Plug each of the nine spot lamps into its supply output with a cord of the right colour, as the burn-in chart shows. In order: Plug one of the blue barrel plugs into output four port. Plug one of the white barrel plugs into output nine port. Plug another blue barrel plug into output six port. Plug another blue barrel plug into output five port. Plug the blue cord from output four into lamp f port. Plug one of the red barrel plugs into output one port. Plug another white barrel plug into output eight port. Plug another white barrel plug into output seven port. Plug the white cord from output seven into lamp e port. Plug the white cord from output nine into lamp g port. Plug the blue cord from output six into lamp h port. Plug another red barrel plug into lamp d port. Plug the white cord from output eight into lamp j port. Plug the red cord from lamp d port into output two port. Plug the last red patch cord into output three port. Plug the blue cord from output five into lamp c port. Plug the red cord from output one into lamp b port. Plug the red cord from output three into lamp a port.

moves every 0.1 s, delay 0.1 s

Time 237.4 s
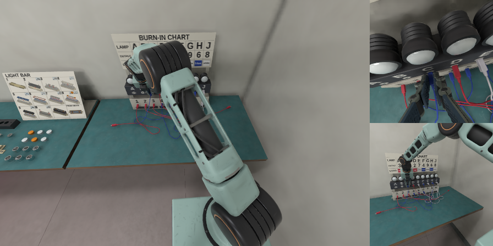C550 R449634426498587549600500504010e491540322

R499500510
R499500511
R500502501500500500500
R500501501501500500500
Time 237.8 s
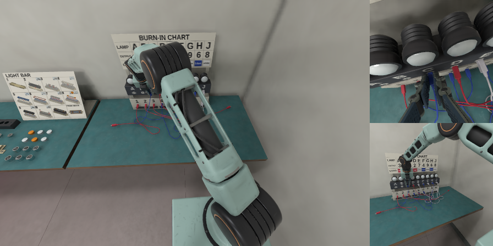C550 R449634426498588548600500504010e491541323

hold
R500501502
hold
hold
R500500500502500501500
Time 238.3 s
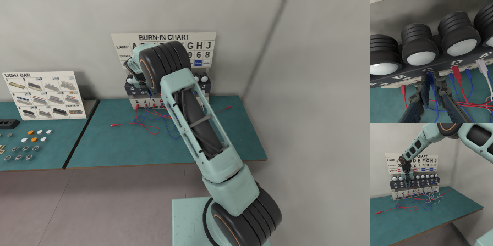C550 R449634425498587549600500504010e491540322

R500500499
hold
hold
hold
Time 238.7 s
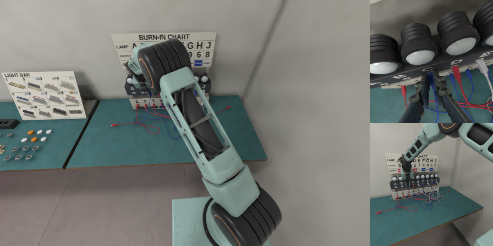C550 R449634425498586550600501504010e491539320

hold
R500500499500500500519
hold
hold
hold
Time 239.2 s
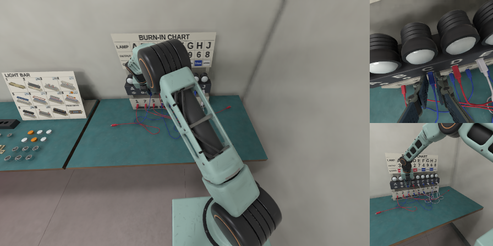C550 R449634425498586550600501504022e491539320

R500499499
R500492494
R499485487499499499500
R492483480498493499500
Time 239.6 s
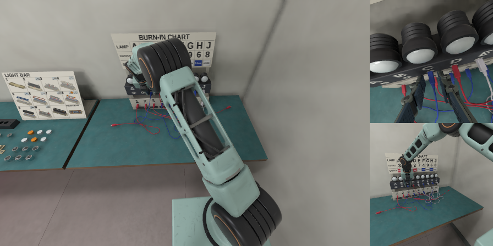C550 R449632423498587550600501504030e492536318

R484486476496487499500
R476498478494480498500
R468509481493474498500
R465517485494472499500
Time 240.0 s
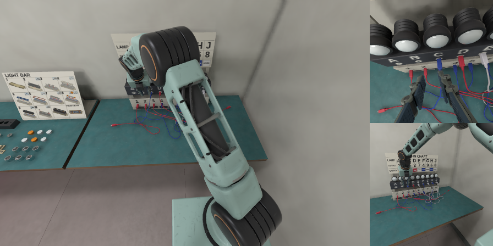C550 R441629414489590543596499527030e496534319

R464517485495471501500
R464517484496470502500
R464517485497470504500
R464517485499471505500
